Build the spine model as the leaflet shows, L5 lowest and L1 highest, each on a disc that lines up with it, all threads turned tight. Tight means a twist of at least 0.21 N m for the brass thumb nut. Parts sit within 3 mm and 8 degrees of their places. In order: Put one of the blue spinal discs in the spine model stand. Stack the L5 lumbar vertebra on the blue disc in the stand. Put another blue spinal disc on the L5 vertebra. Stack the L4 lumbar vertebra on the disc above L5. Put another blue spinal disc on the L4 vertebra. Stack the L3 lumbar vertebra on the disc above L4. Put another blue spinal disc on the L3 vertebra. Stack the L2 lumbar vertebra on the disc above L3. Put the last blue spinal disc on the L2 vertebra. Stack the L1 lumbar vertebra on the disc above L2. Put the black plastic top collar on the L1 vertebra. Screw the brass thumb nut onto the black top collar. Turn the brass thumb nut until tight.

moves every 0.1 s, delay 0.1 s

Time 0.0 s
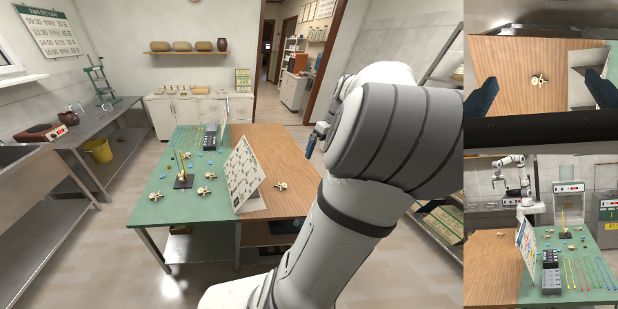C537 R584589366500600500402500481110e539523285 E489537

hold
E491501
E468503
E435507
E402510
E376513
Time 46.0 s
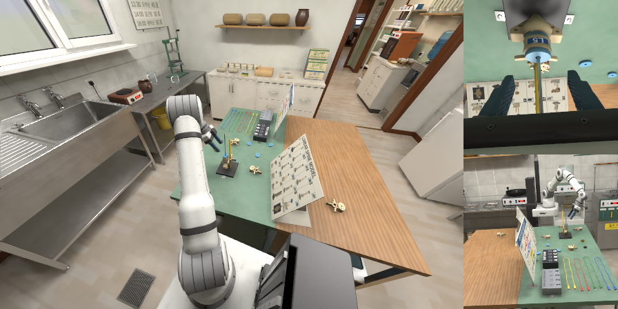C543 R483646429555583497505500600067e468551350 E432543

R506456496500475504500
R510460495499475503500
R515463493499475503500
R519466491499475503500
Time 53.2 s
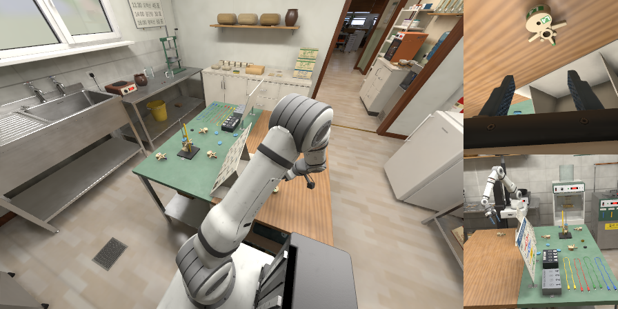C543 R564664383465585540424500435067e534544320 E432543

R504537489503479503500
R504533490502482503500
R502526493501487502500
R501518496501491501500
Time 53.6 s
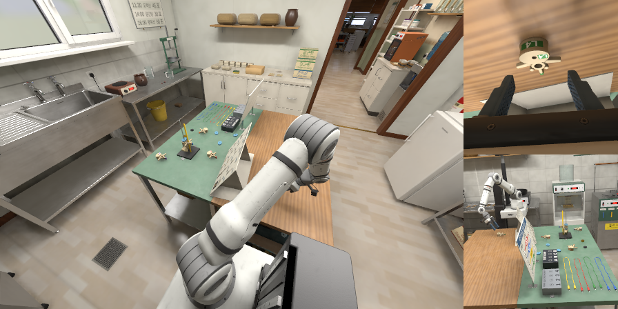C543 R565679378451581531446500416067e547558325 E432543

R500509498
R500503499
hold
hold
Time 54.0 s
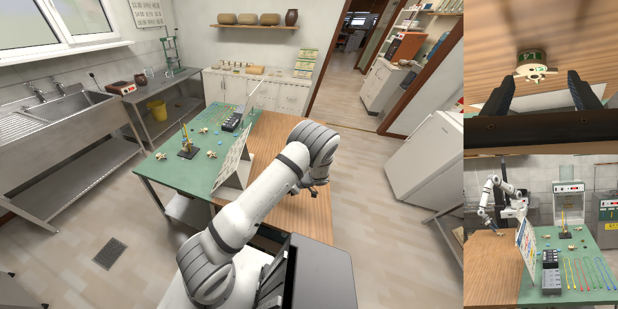C543 R566683378448581529451500413067e550563327 E432543

R503497505499499499500
R504496509
R502499510500498500500
R499504507501497501500
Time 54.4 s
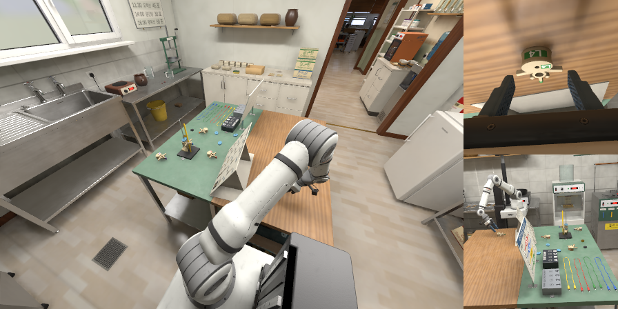C543 R567682380449581527453500412067e550564328 E432543

hold
R499502501500499500500
hold
hold
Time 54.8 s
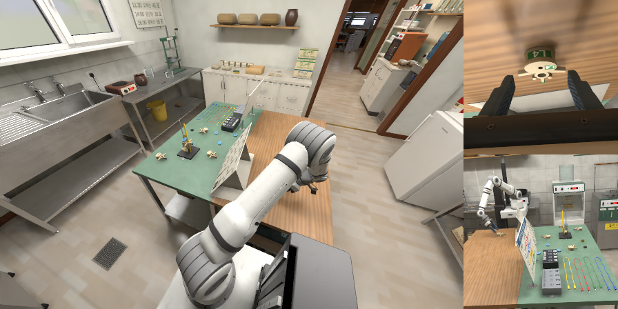C543 R566683381447581527455500411067e550565329 E432543

R497508502
R493516504
R491521505
R491521504
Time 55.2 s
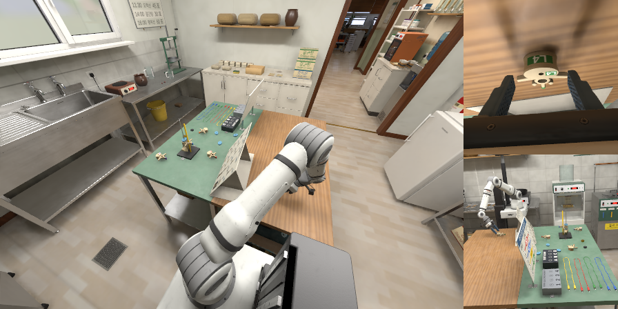C543 R564689383447581527455500411067e551568332 E432543

R493517503
R495512502500500500460
R498506501500500500460
R500501501500500500460
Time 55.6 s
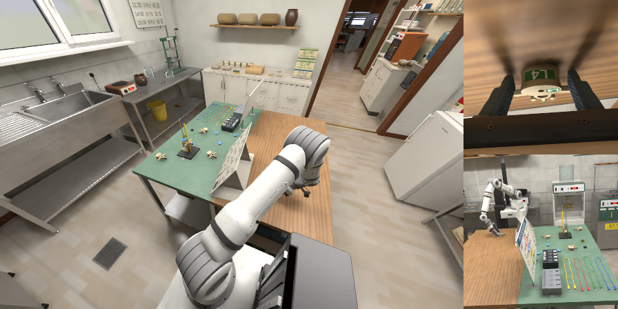C543 R562695384447581526455500411062e551572334 E432543

R500499500500500500460
R499500500500500500460
R500500500500500500490
R500498500500500500490
R500491500500500500490
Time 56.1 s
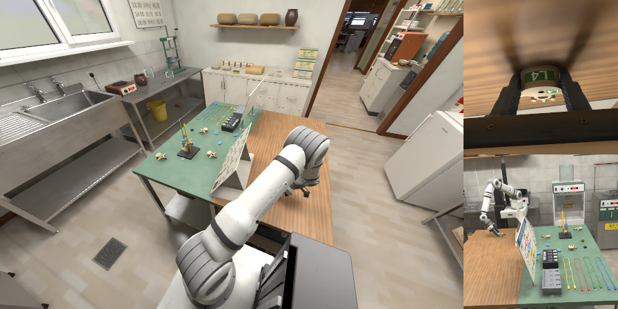C543 R562694384447581526455500411048e551572334 E432543

R499481500
R496467502
R493456503500501500500
R490448504500502500500
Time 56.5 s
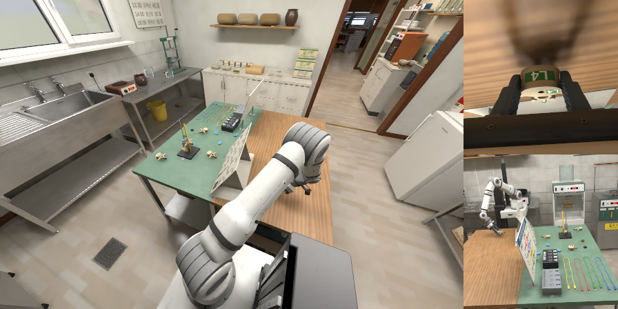C543 R561687384447581527455500411048e548566332 E432543

R488443504500502500500
R486441505500502500500
R484441506
R482442506500501501500
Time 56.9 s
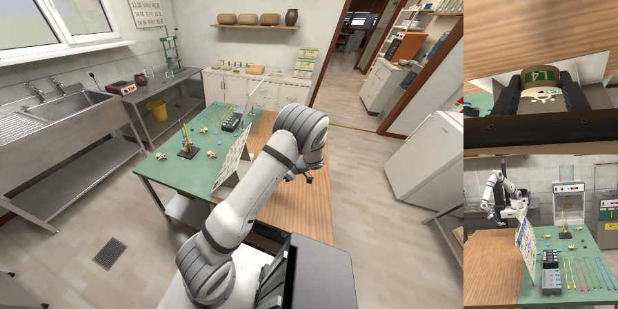C543 R556660386449581529452500413048e534546324 E432543

R480444506500501501500
R476445507500501501500
R472447508500501500500
R466451510
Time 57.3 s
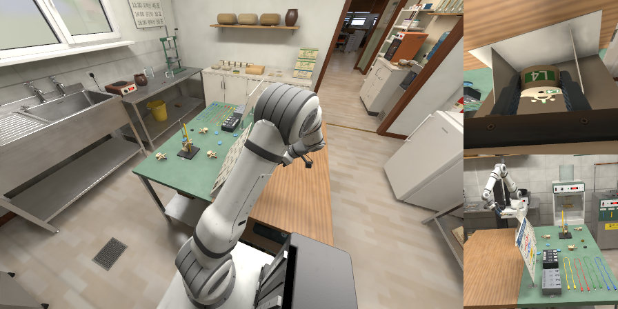C543 R548639388449581529450500413048e524537319 E432543

R461456511
R455462512
R450469514
R447476515500499501500
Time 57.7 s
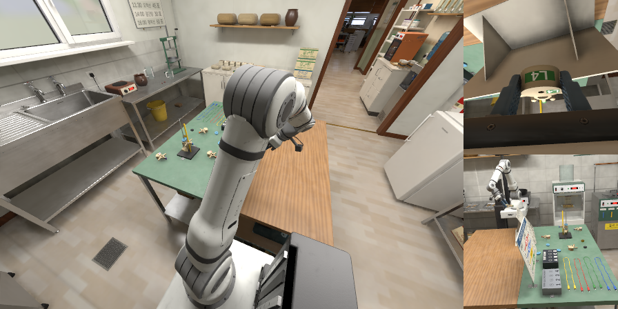C543 R531620393450581529450500413048e510529312 E432543

R444483516
R443489517500498501500
R442493517
R442498518501498501500
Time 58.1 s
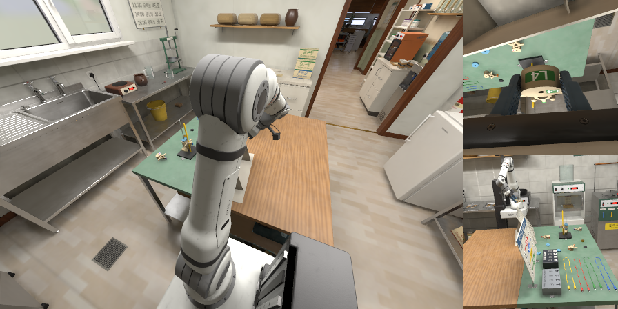C543 R508612399449581528451500413048e499525309 E432543

R443501518
R443503519501499500500
R443504518500499500500
R448505517500498500500
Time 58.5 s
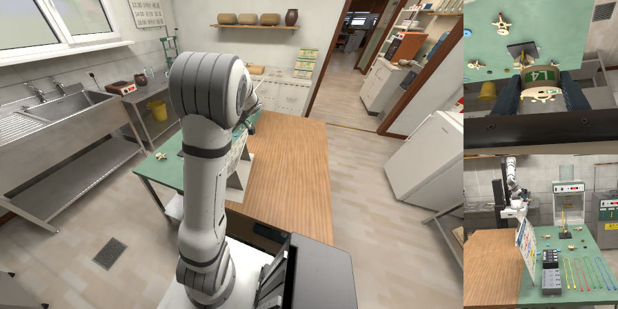C543 R483613407448581528453500412048e492525310 E432543

R457505515
R469504511
R479503507
R489501504
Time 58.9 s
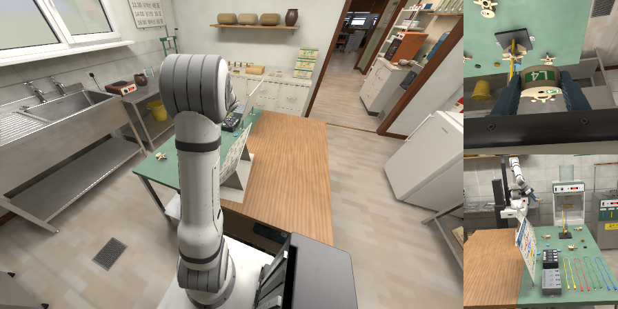C543 R465615413448581526455500411048e487526314 E432543

hold
hold
hold
B501500500
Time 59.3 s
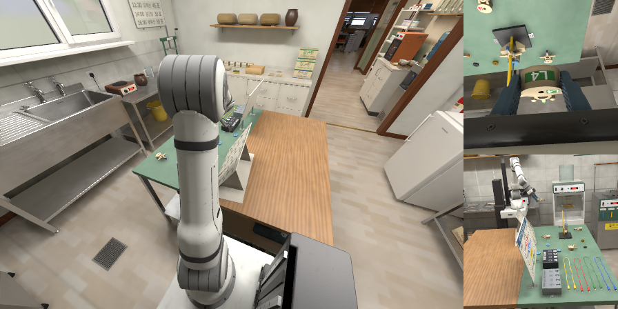C543 R462615414448581527455500411048e486526315 E432543

B504500500
B507500500
B511500500
B516500500
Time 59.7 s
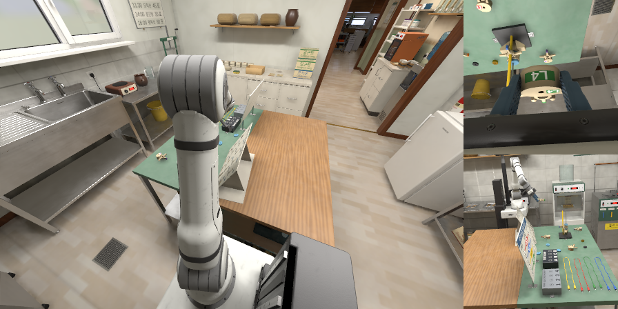C543 R462615414448581527455500411048e485526316 E432543

B520500500
B523500500
B527500500
B531500500
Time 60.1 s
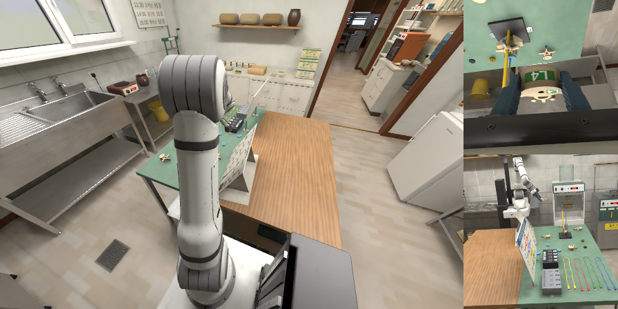C543 R462615414448581527455500411048e484526316 E432543

B535500499
B538500499
B541500499
B544500499
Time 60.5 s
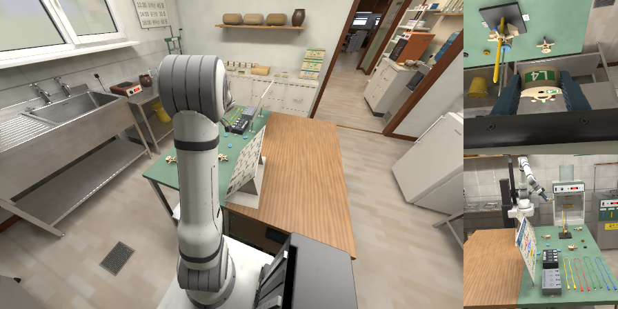C543 R462615414448581527455500411048e486526315 E432543

B547500499
B550500499
B552500498
B553500498
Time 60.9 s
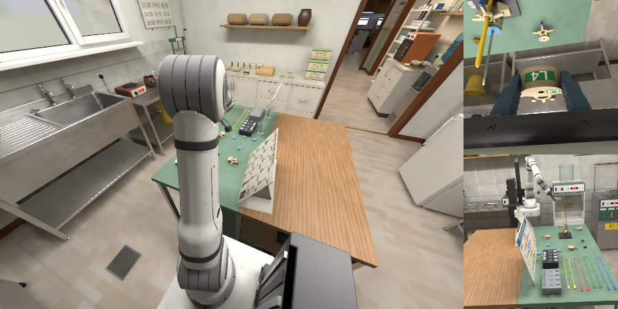C543 R462615414448581527455500411048e483526317 E432543

B555500498
R500500500 B557500498
B558499497
B558499497
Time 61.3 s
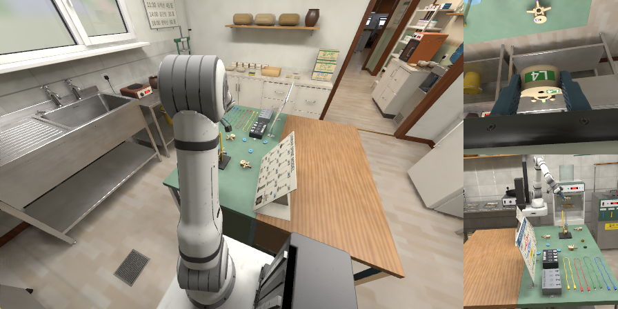C543 R462615414448581527455500411048e486526315 E432543

B559499498
B560499499
B560499499
B559499500
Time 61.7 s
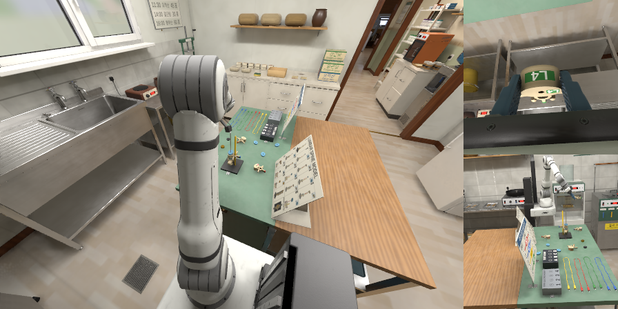C543 R462615414448581527455500411048e483526317 E432543

B558499500
B557499501
B556499501
B555500501
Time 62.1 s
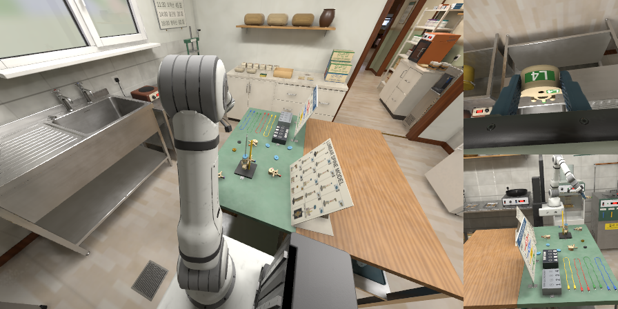C543 R462615414448581527455500411048e483526317 E432543

B554500501
B552500501
B549500501
B546500501
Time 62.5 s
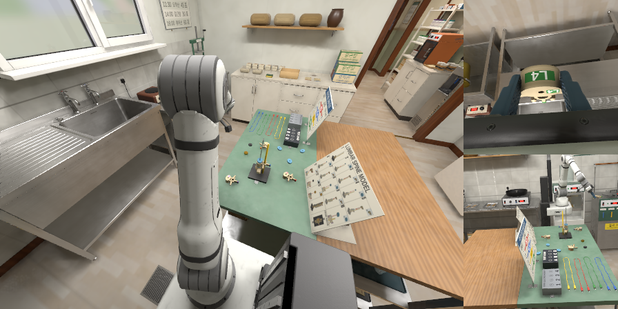C543 R462615414448581527455500411048e484526316 E432543

B544500500
B541500500
B538500500
B534500500
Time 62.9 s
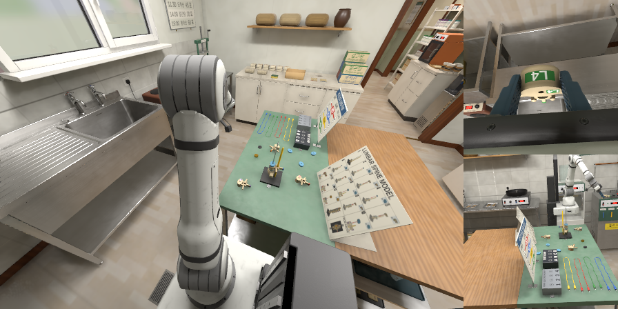C543 R462615414448581526455500411048e486526315 E432543

B531500500
B527500500
B523500500
B520500500
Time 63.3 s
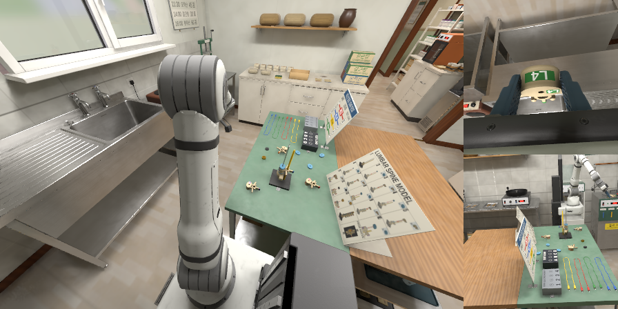C543 R462615414448581526455500411048e486526315 E432543

B516500500
B511500500
B507500500
hold
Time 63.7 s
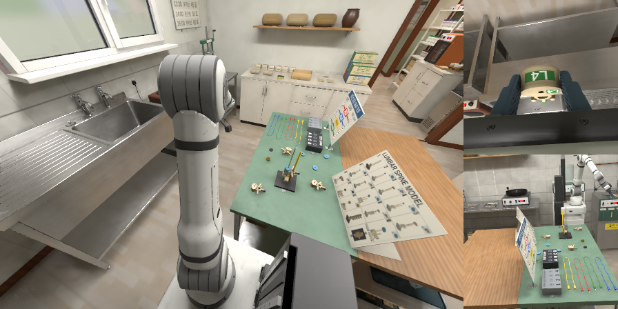C543 R462615414448581526455500411048e486526315 E432543

B503500498
B506500494
B510500487
B514499479
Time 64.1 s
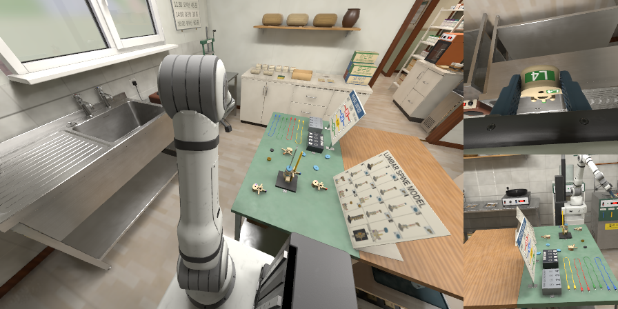C543 R462615414448581527455500411048e486526316 E432543

R500500501 B518499473
R501500501 B523499468
B528499462
B531499456
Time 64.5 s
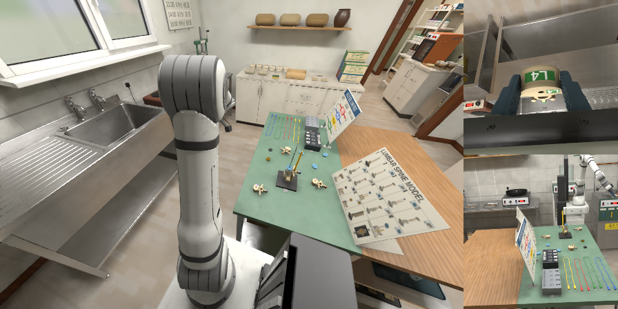C543 R462615414448581527455500411048e486526316 E432543

B535499450
B539498445
R500500501 B543498439
B545498435
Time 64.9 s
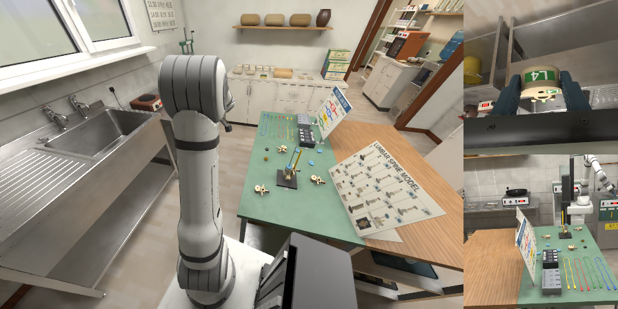C543 R462615414448581527455500411048e485526317 E432543

B548497429
B551494421
R492499493 B556495417
B562496413
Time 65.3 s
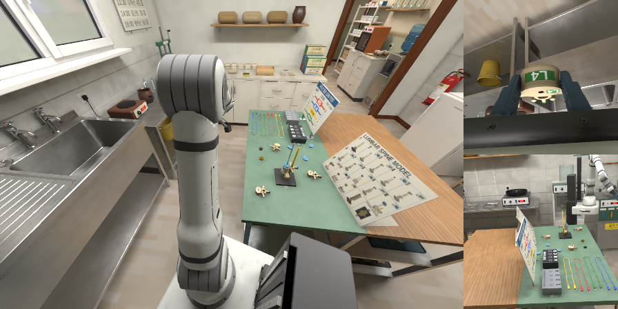C543 R460615412448581527455500411048e481526314 E432543

B561496409
B559495406
B558494404
B558496406
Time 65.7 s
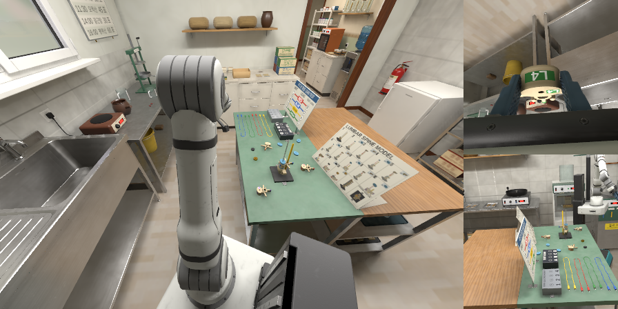C542 R457614416447581527455500411048e478527320 E432543

B559500413
B558496410
B565491404
B556493409
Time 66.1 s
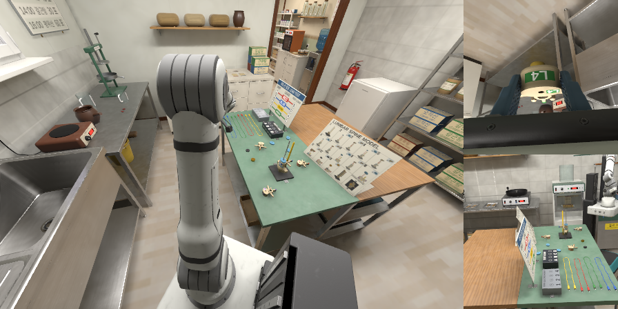C543 R466614413448581528454502411048e489526316 E432543

R505498493 B544492402
B553483433
R498506507 B554477461
R475512516 B553479466
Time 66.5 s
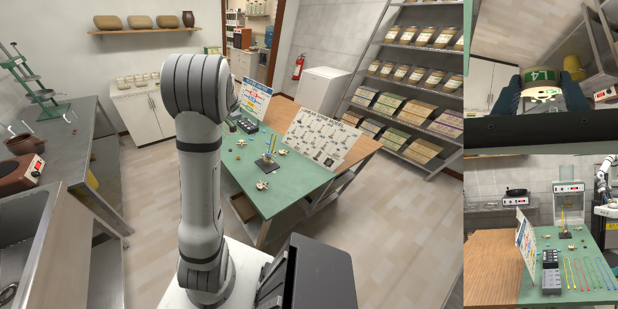C542 R465612414446579528454501411048e483526318 E432543

B551485470
R505493492 B547483466
B543481470
B539482466
